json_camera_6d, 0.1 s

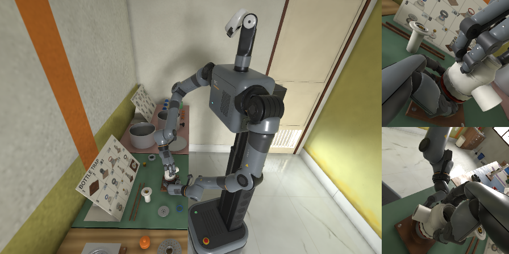R -129 264 1060, -5 83 55, 41 52 -75, 54, tips 16 12 124, 27 82 125, 6 83 125, -14 43 56. L -130 344 1098, -30 -17 94, 93 -26 25, 35, tips 17 -12 124, 27 -82 125, 6 -45 63, -14 -42 57. Base. Camera 930, 4 -84 -54
{"right": {"position": [-0.129, 0.264, 1.060], "rotation": [0.909, -0.193, 0.369, 0.414, 0.520, -0.747], "gripper": 0.054, "thumb": [0.016, 0.012, 0.124], "index": [0.027, 0.082, 0.125], "middle": [0.006, 0.083, 0.125], "ring": [-0.014, 0.043, 0.056]}, "left": {"position": [-0.130, 0.344, 1.098], "rotation": [-0.199, -0.951, -0.238, 0.934, -0.258, 0.248], "gripper": 0.035, "thumb": [0.017, -0.012, 0.124], "index": [0.027, -0.082, 0.125], "middle": [0.006, -0.045, 0.063], "ring": [-0.014, -0.042, 0.057]}, "base": [0.000, 0.000, 0.000]}

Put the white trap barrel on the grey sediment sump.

{"right": {"position": [-0.127, 0.265, 1.059], "rotation": [0.999, 0.038, 0.034, 0.007, 0.552, -0.834], "gripper": 0.039, "thumb": [0.019, 0.041, 0.118], "index": [0.026, 0.066, 0.123], "middle": [0.006, 0.067, 0.122], "ring": [-0.013, 0.042, 0.057]}, "left": {"position": [-0.130, 0.344, 1.098], "rotation": [-0.200, -0.950, -0.238, 0.933, -0.259, 0.249], "gripper": 0.020, "thumb": [0.021, -0.044, 0.116], "index": [0.024, -0.050, 0.117], "middle": [0.006, -0.045, 0.063], "ring": [-0.013, -0.042, 0.057]}, "base": [0.000, 0.000, 0.000]}
